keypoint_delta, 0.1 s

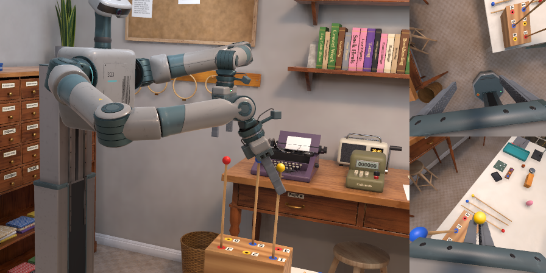R 233 384 1296, 50 87 3, 7 0 -100, 7. L 81 302 1726, 0 100 0, -41 0 -91, 128. Camera 705, 1 19 98, 100 -5 0

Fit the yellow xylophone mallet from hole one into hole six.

R499477500502501494501501507 L500500500500500500500500500
